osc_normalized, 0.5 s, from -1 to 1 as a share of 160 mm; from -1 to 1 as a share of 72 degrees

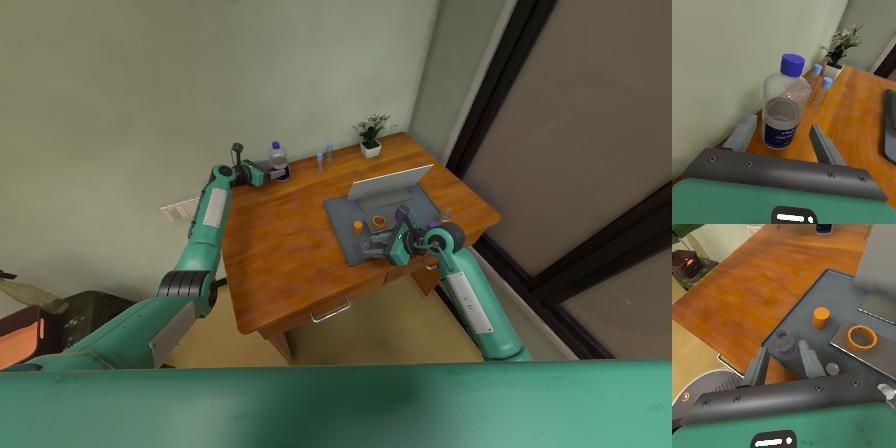R 513 -111 70, 35 67 -65, 88 -47 -1, 45. L 865 217 71, 72 -58 -37, -63 -78 0, 78. Base. Head -1 52. Camera 130 -2 665, 62 -1 -79, -2 -100 0

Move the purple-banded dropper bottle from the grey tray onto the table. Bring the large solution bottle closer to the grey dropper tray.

[0.117, 0.167, -0.193, 0.000, 0.000, 0.001, 0.35, 0.231, -0.172, -0.131, -0.003, 0.001, -0.004, -0.23, 0.000, 0.000, 0.000, 0.000, 0.000]
